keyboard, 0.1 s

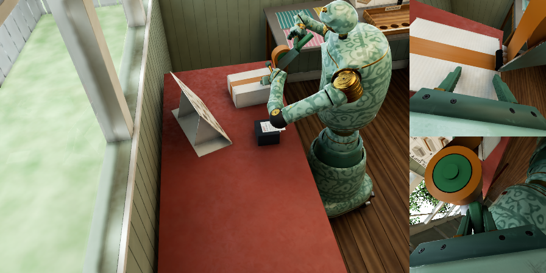R 389 1093 1748, -25 34 -90, 64 76 11, 22. L 227 1234 1673, -13 64 76, 99 0 17, 72. Base. Camera 1353, -8 70 71, 99 11 0

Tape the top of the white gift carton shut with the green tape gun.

R> d2 x10
